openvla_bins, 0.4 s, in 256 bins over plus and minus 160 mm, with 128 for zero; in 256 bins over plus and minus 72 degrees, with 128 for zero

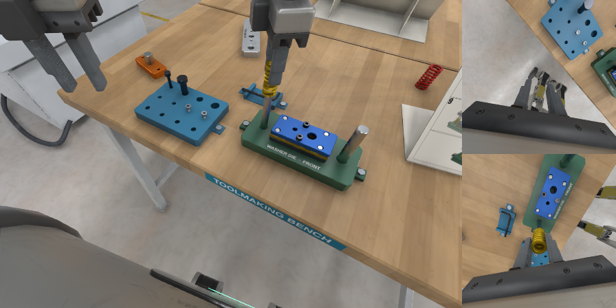R 74 -144 394, 0 58 82, 8 81 -57, 27. L -199 -99 302, 0 58 82, 100 -5 3, 30. Base. Head 20 54. Camera 405, 0 -58 -81

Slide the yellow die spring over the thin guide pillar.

128 131 133 128 129 127 0 128 128 128 128 128 128 71 128 128 128 128 128
